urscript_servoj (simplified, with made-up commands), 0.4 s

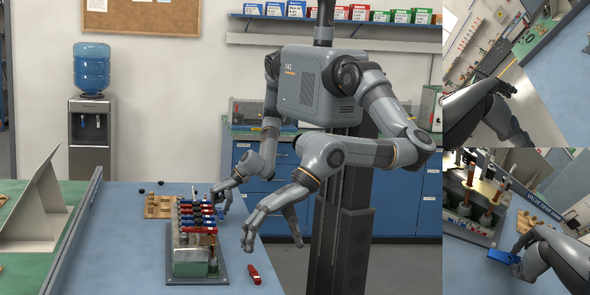R joints -24 43 -53 114 -35 -71 107, 281 -219 44, 0 0 -100, 80 -60 0, 6, tips 15 30 123, 25 61 125, 6 45 64, -13 42 57. L joints -1 58 7 96 59 -60 -18, 542 540 268, 5 16 -99, -96 26 -1, 96, tips 17 13 122, 29 -106 123, 6 -107 125, -18 -107 121. Torso joints 891. Base. Camera 1129 1417 719, -44 -87 -23, -89 45 5
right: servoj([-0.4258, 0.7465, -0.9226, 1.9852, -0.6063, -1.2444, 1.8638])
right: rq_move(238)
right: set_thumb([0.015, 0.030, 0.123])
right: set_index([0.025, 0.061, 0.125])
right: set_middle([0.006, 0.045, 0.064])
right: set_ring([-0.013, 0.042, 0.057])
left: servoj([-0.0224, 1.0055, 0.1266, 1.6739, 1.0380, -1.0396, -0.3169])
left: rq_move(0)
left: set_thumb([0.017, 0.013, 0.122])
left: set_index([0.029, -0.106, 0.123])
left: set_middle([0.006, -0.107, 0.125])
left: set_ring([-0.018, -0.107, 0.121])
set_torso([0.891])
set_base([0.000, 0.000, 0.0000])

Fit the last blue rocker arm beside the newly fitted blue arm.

right: servoj([-0.4058, 0.8504, -0.9878, 2.0034, -0.6482, -1.0878, 1.7705])
right: rq_move(255)
right: set_thumb([0.018, 0.040, 0.121])
right: set_index([0.024, 0.050, 0.122])
right: set_ring([-0.013, 0.043, 0.057])
left: servoj([-0.0223, 1.0057, 0.1253, 1.6769, 1.0352, -1.0406, -0.3133])
